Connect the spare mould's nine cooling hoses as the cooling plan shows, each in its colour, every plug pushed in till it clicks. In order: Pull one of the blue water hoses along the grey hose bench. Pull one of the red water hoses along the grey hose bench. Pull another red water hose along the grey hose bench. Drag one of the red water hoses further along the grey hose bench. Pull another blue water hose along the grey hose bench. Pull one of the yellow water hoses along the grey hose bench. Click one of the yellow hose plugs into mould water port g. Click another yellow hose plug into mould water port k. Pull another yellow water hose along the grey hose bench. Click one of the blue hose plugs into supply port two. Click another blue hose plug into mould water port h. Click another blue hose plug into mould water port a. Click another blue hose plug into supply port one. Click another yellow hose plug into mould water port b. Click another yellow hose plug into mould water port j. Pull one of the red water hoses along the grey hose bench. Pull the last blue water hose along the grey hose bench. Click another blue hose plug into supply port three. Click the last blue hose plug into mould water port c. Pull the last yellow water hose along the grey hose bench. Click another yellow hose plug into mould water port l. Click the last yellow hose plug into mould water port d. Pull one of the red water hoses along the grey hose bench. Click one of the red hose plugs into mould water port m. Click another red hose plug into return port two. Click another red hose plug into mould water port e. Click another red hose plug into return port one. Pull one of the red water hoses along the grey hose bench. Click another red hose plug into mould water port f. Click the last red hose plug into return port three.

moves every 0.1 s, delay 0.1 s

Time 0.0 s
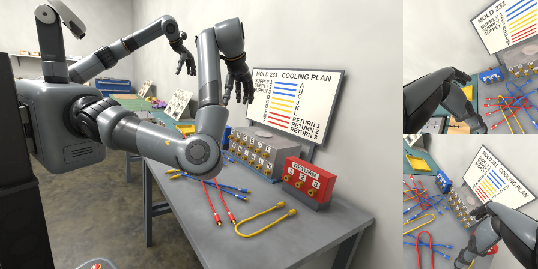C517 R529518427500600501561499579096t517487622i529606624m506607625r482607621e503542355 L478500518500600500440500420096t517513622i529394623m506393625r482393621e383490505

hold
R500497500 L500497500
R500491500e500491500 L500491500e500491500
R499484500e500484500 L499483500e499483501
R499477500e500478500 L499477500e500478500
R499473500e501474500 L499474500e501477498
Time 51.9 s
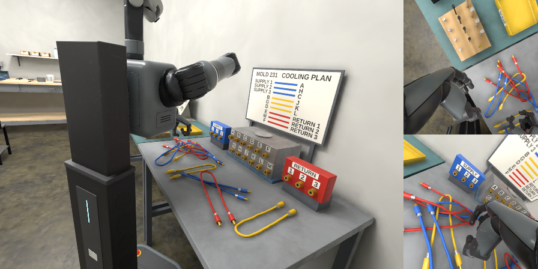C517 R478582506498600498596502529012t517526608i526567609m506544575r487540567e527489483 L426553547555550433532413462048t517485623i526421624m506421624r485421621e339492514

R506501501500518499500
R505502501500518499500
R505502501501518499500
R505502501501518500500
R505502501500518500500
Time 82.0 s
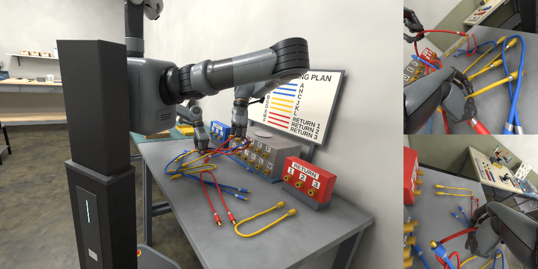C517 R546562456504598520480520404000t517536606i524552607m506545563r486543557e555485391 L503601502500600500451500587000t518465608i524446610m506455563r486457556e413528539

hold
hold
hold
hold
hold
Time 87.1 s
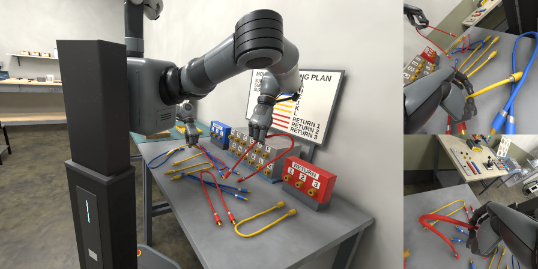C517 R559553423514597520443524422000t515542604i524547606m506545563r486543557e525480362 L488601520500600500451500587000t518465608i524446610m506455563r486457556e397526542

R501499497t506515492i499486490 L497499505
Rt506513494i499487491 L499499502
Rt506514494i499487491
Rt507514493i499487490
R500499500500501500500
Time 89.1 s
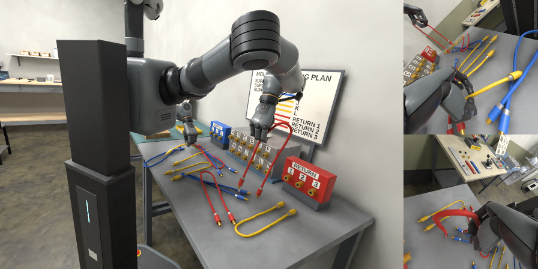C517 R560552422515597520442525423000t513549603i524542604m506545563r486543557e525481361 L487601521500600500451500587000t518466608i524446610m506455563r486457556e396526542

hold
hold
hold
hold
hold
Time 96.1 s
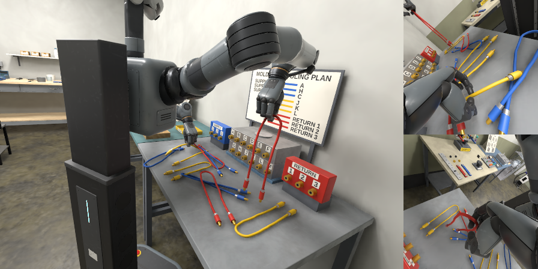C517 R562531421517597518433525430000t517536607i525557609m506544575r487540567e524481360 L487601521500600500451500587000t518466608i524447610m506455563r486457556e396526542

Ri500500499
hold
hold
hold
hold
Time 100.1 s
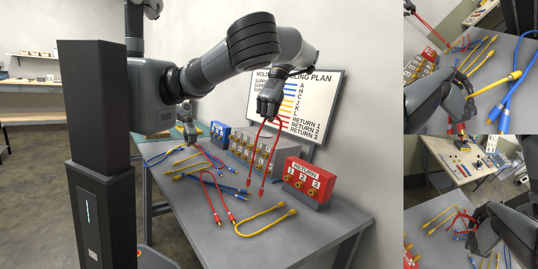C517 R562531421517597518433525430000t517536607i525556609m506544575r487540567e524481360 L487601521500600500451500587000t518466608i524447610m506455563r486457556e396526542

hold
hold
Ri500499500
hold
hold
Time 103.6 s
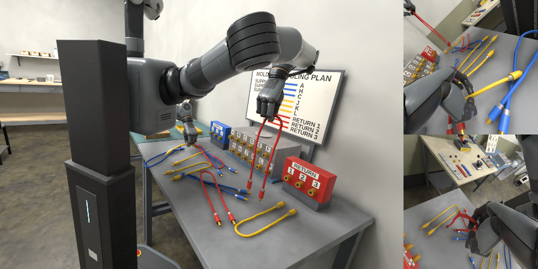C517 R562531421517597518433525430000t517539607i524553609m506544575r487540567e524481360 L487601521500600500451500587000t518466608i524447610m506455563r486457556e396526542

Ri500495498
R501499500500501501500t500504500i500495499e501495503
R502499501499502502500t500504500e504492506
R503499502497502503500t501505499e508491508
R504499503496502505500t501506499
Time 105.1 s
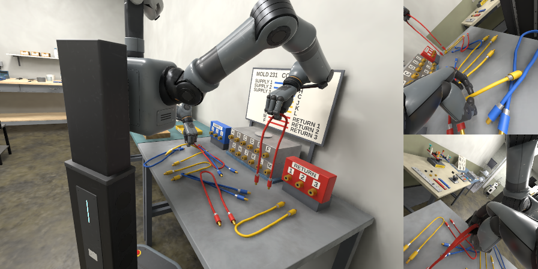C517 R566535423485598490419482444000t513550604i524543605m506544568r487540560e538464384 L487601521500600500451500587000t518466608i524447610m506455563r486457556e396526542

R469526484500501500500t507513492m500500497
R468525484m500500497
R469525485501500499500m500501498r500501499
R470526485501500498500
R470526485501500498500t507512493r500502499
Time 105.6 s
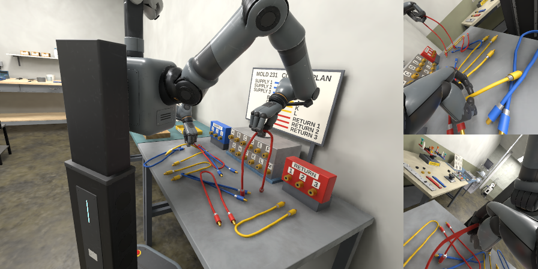C517 R550550414485598490419482445000t514551603i523541604m506545564r487542557e530458382 L487601521500600500451500587000t518466608i524447610m506455563r486457556e396526542

R469526484501500498500e488498492
R469526484e490502489
R470527485502500498500e492501493
R472528486502500498500e496499498
R473530487501500498500t507512492e502501501
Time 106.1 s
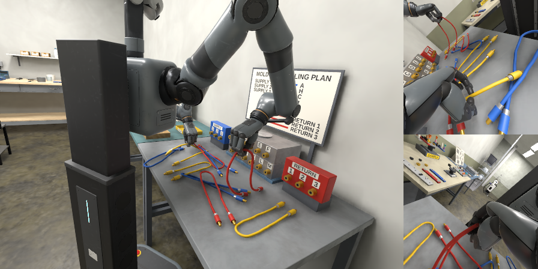C517 R534565404489599493418487444000t514552603i523541604m506545564r486543556e525457379 L487601521500600500451500587000t518466608i524447610m506455563r486457556e396526542

R475532488501500498500
R477533489502500497500
R478534489502500497500
R479535489502500498500
R481536490502500498500
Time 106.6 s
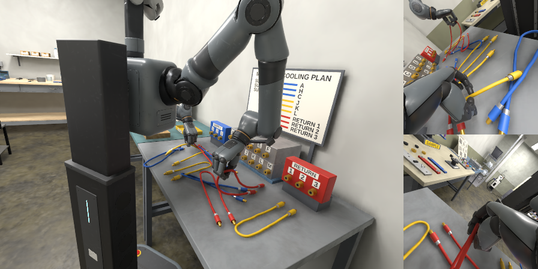C517 R522584398494600496417492444000t514551604i523541604m506546564r486543556e534463381 L487601521500600500451500587000t518466608i524447610m506455563r486457556e396526542

R482536491501500497500
R483534492501500497500
R484532492501500497500
R485527492501500498500
R487522493501500498500
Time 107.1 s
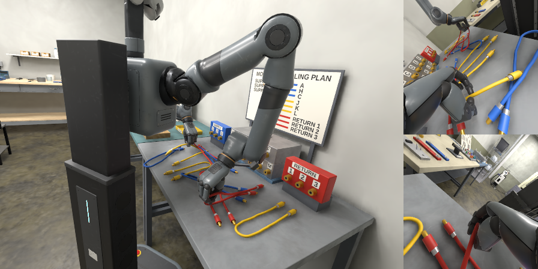C517 R513604393498600499417498444000t514551604i523541604m506546564r486543556e547477383 L487601521500600500451500587000t518466608i524447610m506455563r486457556e396526542

R487515494
R488509494
R491505495500499500500
R494502497
R497501498500500500500
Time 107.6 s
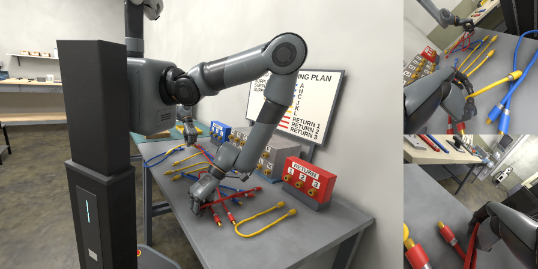C517 R507610390500600501417501444000t514551604i523541604m506546564r486543556e550483384 L487601521500600500451500587000t518466608i524447610m506455563r486457556e396526542

hold
hold
hold
Rt507511493i500491493
Rt504497504i500505504m500499503r500498503
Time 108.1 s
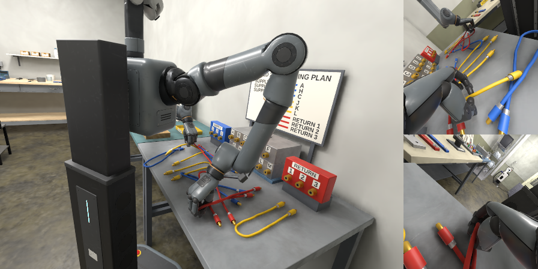C517 R507610389500600501417501444000t514551604i523541604m506546564r486543556e550483383 L487601521500600500451500587000t518466608i524447610m506455563r486457556e396526542

Rt498475512i502529514m500498507r500499506
Rt502460513i503539512m500499506r500498507
Rt502455511i503540509m500499508r500499506
Rt501472503i502526503r500499505
Rt503479501i501516501
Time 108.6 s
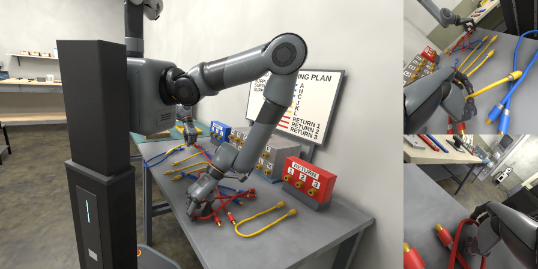C517 R506609389500600500417500444029t515517616i527580617m506544573r487541564e550482383 L487601521500600500451500587000t518466608i524447610m506455563r486457556e396526542

Rt504486501i501510501m500500501
Rt504489501
Ri500504501
Rt501496501i500501501
R502502500t501498501i500500501
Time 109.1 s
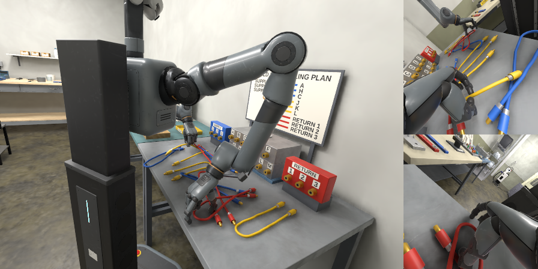C517 R506609389500600500417500444049t518502617i528591618m506544575r487541566e550482383 L487601521500600500451500587000t518466608i524447610m506455563r486457556e396526542

R503500500t500500501i500499501
R503498501t500501500i500497500
R502497501t499503500
R500495501t499504500i500496500
R501493501t499505500i500497500
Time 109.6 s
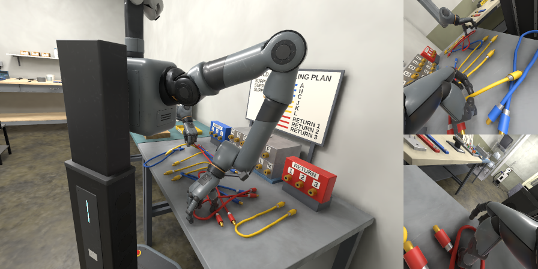C517 R507608389500600500417500444046t518503618i528588619m506544575r487541566e549480383 L487601521500600500451500587000t518466608i524447610m506455563r486457556e396526542

R503489502
R506483503
R511472505
R513467507
R510473506
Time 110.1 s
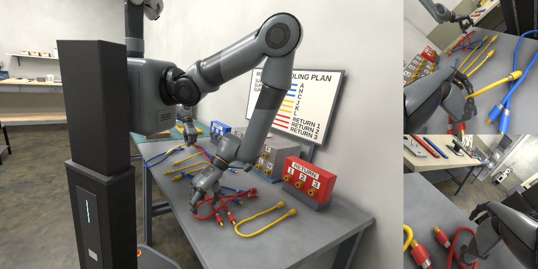C517 R511597391500600500417500444041t518508618i527586619m506544575r487541566e539466383 L487601521500600500451500587000t518466608i524447610m506455563r486457556e396526542

R506483504
R503493502
hold
hold
hold
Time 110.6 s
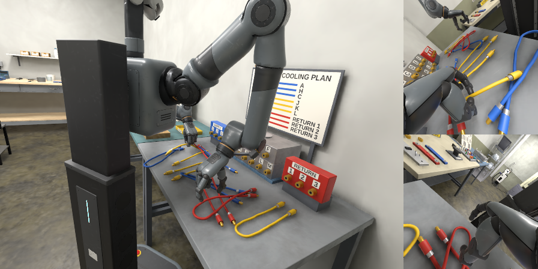C517 R513591393500600500417500444041t518508618i527586619m506544575r487541566e535462383 L487601521500600500451500587000t518466608i524447610m506455563r486457556e396526542

hold
R502498505500498500500t500505493i500494493e498503493
R504496509500495500500t499511490i499489490e495506486
R504495510500494500500t499511491i499489491e489512477
R503496510500495500500t500510495i499490496e484519468
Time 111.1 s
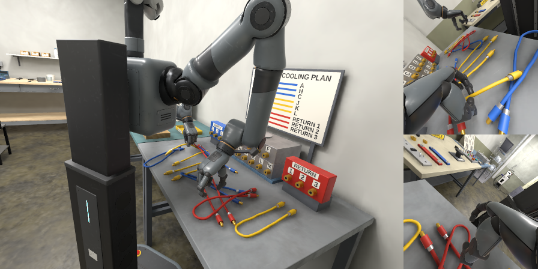C517 R514590396500600500421500439026t517517609i527575610m506544575r487541566e532464377 L487601521500600500451500587000t518466608i524447610m506455563r486457556e396526542

R503496510500495500500e484524468
R504496510500495500500t500504500i499495500e486526472
R504496510500495500500i500496500e488526477
R504496510500494500500e490527481
R505495515500492500500t500502500e492535480
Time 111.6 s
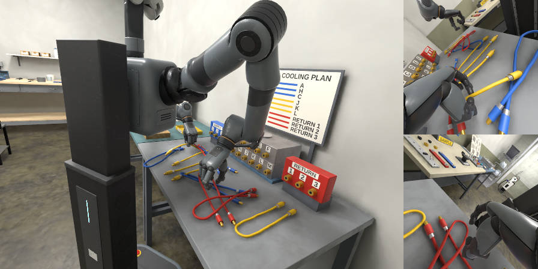C517 R516587401500600500427500431015t517523608i526567609m506544575r487541566e525478362 L487601521500600500451500587000t518466608i524447610m506455563r486457556e396526542

R507493520500490500500t500499500e500540486
R509491523500488500500t501503499i500496499m500500498r500500499e515529499
R511490527500486500500t500501500i500499500m500500499r500500501e536511518
R512491531500484500500t500504499i500497499m500500499r500500499e551495535
R512492534500483500500t500501500i500502500m500500501r500500501e553490545
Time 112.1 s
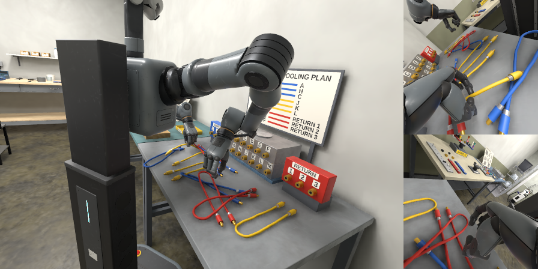C517 R521582415500600500447500415011t517526607i526564608m506544574r487541566e538489367 L487601521500600500451500587000t518466608i524447610m506455563r486457556e396526542

R511494535500483500500
R510496535501483500500i500503501
R510498535501483500500
R509500536501483500500
R509500536500482500500
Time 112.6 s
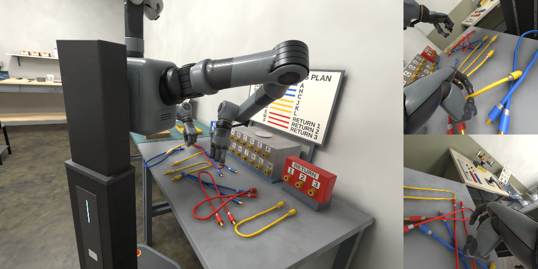C517 R526581435500600500477500403012t517527607i526567609m506544575r487541567e558487395 L487601521500600500451500587000t518466608i524447610m506455563r486457556e396526542

R509501536500482500500
R509502536501483500500
R509503536501483500500e508498544
R509504535501483500500e504498543
R509507535501483500500
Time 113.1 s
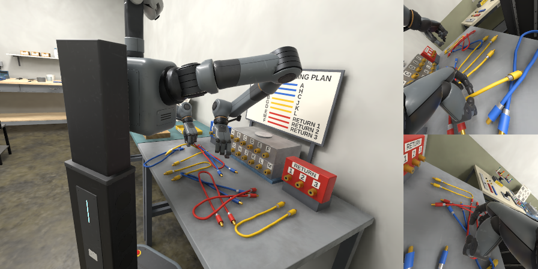C517 R530582455500600500510500401012t517527607i526567609m506544575r487541567e563487421 L487601521500600500451500587000t518466608i524447610m506455563r486457556e396526542

R509510533500483500500
R509516530500483500500
R509522526501484500500
R507520519501488500500
R504513511501492499500
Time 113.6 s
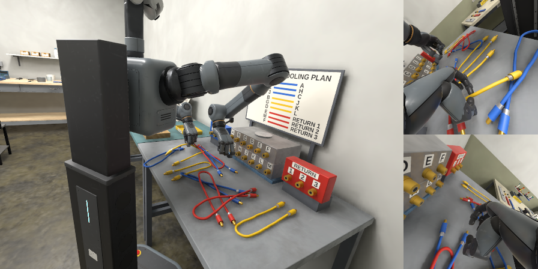C517 R534591471499600499539500408012t517527607i526567609m506544575r487541567e561491439 L487601521500600500451500587000t518466608i524447610m506455563r486457556e396526542

R502506505501496499500
hold
hold
hold
hold
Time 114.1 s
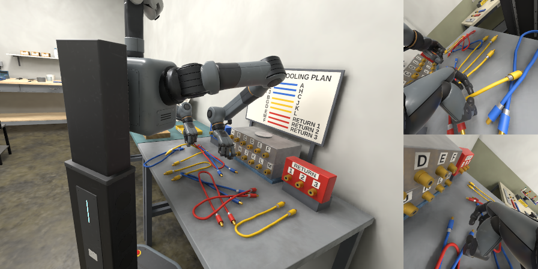C517 R534593473500600500542500409012t517527607i526567609m506544575r487541567e561492441 L487601521500600500451500587000t518466608i524447610m506455563r486457556e396526542

R499506502
R498513505500499500500
R497519508
R497523510500499500500
R497523508
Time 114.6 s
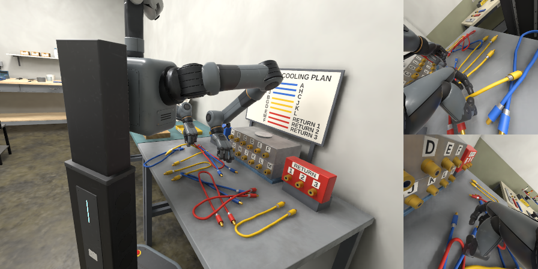C517 R533601476500600500543500410012t517527607i526567609m506544575r487541567e560497447 L487601521500600500451500587000t518466608i524447610m506455563r486457556e396526542

R498521505e496511514
R499517502
R500514500
R500512500
R500509500
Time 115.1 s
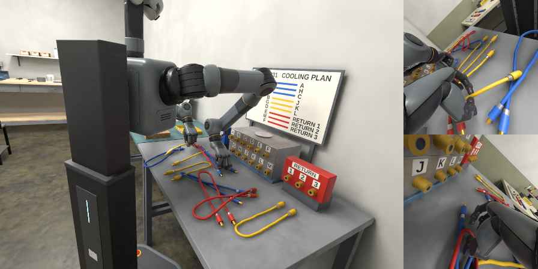C517 R532610477500600500543500410012t517527607i526567609m506544575r487541567e558503452 L487601521500600500451500587000t518466608i524447610m506455563r486457556e396526542

R500505500
R500502500500499500500
Rt500499500
hold
Rt500502500i500497500
R499502500t500504500i500495500
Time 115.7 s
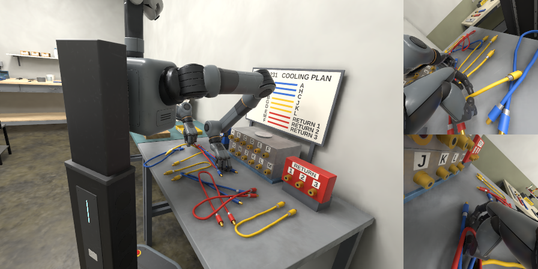C517 R532611477500600500544500410012t517526607i526567609m506544575r487541567e558504453 L487601521500600500451500587000t518466608i524447610m506455563r486457556e396526542

R499503500
Rt500503501i500496501
Ri500496501
Ri500496501
Rt500502500i500496500
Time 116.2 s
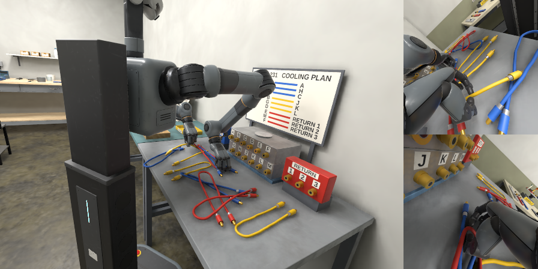C517 R532612477500600500544500410005t518530607i525560609m506544575r487541567e558504453 L487601521500600500451500587000t518466608i524447610m506455563r486457556e396526542

Rt500502500i500496500
R501502499t500503501i500496501
R501497497t500503501i500496501
R502491494t500503501i500496501
R504485492t500505500i500495499
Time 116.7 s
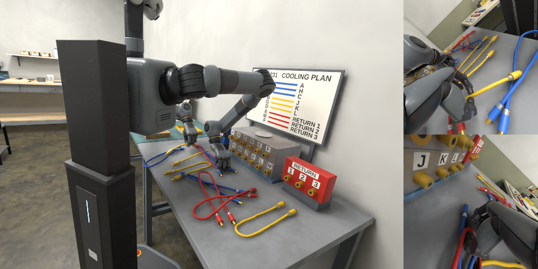C517 R533611477500600500544500410000t518533608i525554610m506544575r487541567e559502451 L487601521500600500451500587000t518466608i524447610m506455563r486457556e396526542

R504481491t499501499i499494498
R504481489500501500500t500505498i500495497 L499499501
R505482488t501513493i499488492m500500497r500500497 L498499504
R506483486501502501500t503521489i499483487 L497500506
R506485484501503501500t503523487i499481485m500500497r500500497 L496500507
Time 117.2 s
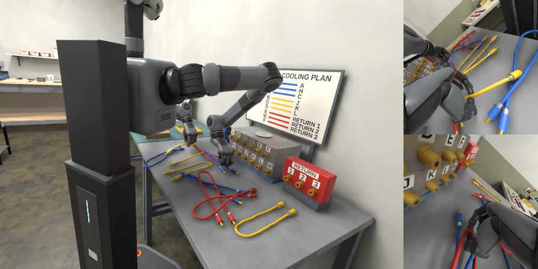C517 R536601471500600501543501410000t518533608i524552609m506544573r487541565e562495441 L486601522500600500451500587000t518466608i524446610m506455563r486457556e396526542

R507486483501503500500t503522488m500500497r500500497 L496499507
R508487482501504500500i499482486m500500497r500500497 L496499508
R507487481501504501500m500500497r500500497 L496500508
R507488481501504501500m500500497r500500497 L496500508
R508488481501504500500m500500497 L496499508
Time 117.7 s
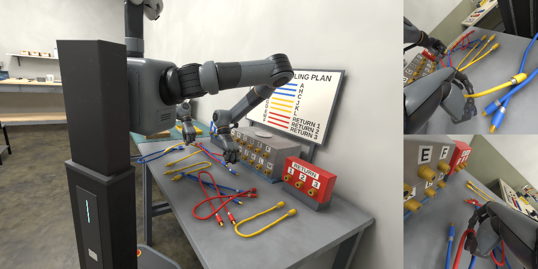C517 R540593462498600503537504407000t518534607i524552608m506544569r487541561e563490425 L484601526500600500451500587000t518466608i525446610m506455563r486457556e394526542

R508488481502504500500m500500497r500501497 L497499508
R508487481502504500500m500500497 L497500506
R508487481501504501500r500501498 L497500504
R507488481501504501500m500501498r500501499
R507489481502504500500r500501499 L500499501
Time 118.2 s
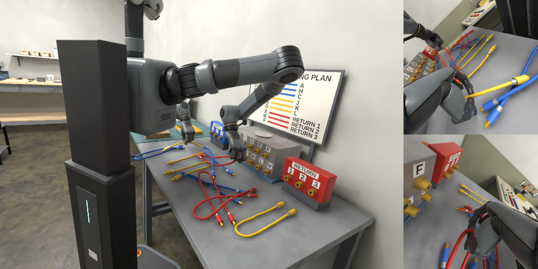C517 R545587452498600507530507405000t518534607i524552608m506544564r487542557e561487406 L482601530500600500451500587000t518466608i524447610m506455563r486457556e393525542

R507488481502504500500
R507488482501504501500
R506490486501504500500
R504493490
R502497495500501500500
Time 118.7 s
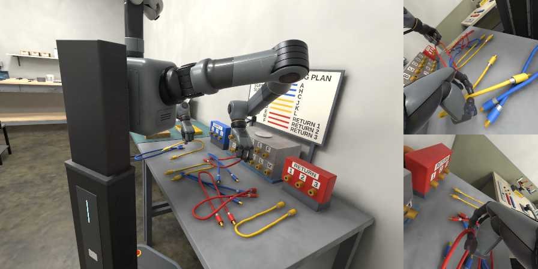C517 R549581443498599510523510403000t518534607i524552608m506545564r486543556e555487389 L483601530500600500451500587000t518466608i524447610m506455563r486457556e393525542

hold
hold
hold
R500499499
hold
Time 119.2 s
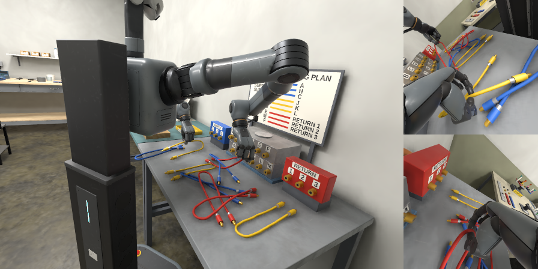C517 R550580442498599510523510403000t518534607i524552608m506545564r486543556e555487389 L483601530500600500451500587000t518466608i524447610m506455563r486457556e393525542

hold
L500500500
L500500499
R500497501 L501498495
R500494501 L502496491
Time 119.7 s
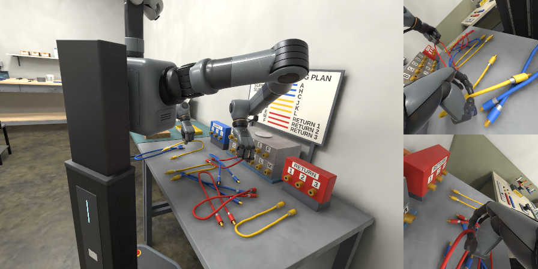C517 R550580442498599510523510403000t518534607i524552608m506545564r486543556e555487389 L483601529500600500451500587000t518466608i524447610m506455563r486457556e393525542

R499490502501501500500 L503495489
R499486503501502500500 L503495488
R498481504501502500500 L502497487
R498476505501503500500 L500500487
R497471505501503500500 L497504489
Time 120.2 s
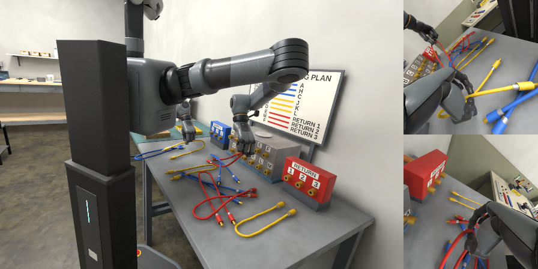C517 R549572444498599511520512403000t518534607i524552608m506545564r486543556e552486385 L484599523500600500451500587000t518466608i524447610m506455563r486457556e394525542

R497468506502503501500 L495508492
R497467507502504501500 L494510493
R498466507501504500500 L495511494
R498465506501504500500e498503495 L496512496
R498465505502504500500e498505497 L497512498
